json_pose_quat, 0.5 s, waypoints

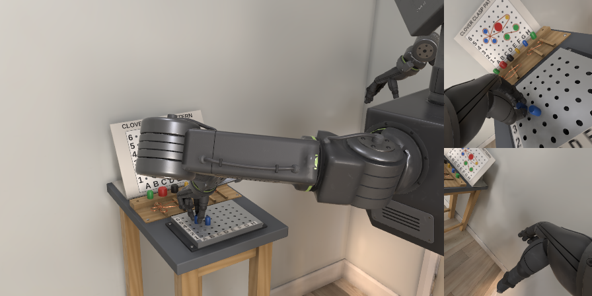R 388 -416 1033, 0 0 -100, 100 0 0, 81, tips 13 -10 103, 18 89 104, 3 90 105, -11 90 102, -24 88 86. L 526 181 816, 0 0 -100, -98 17 0, 7, tips 12 -28 104, 20 -46 106, 5 -48 105, -8 -36 47, -18 -35 43. Base. Camera -249 802 1378, 69 -63 -35, -67 -74 1
{"right": {"position": [0.388, -0.416, 1.033], "rotation": [0.001, -0.707, -0.707, 0.000], "gripper": 0.081, "thumb": [0.013, -0.010, 0.103], "index": [0.018, 0.089, 0.104], "middle": [0.003, 0.090, 0.105], "ring": [-0.011, 0.090, 0.102], "little": [-0.024, 0.088, 0.086]}, "left": {"position": [0.526, 0.181, 0.816], "rotation": [0.002, 0.643, -0.766, 0.001], "gripper": 0.007, "thumb": [0.012, -0.028, 0.104], "index": [0.020, -0.046, 0.106], "middle": [0.005, -0.048, 0.105], "ring": [-0.008, -0.036, 0.047], "little": [-0.018, -0.035, 0.043]}, "base": [0.000, 0.000, 0.000]}

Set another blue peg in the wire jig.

{"left": {"position": [0.526, 0.182, 0.816], "rotation": [-0.001, 0.646, -0.763, -0.002], "gripper": 0.015, "thumb": [0.012, -0.023, 0.104], "index": [0.020, -0.050, 0.106], "middle": [0.005, -0.052, 0.105]}}
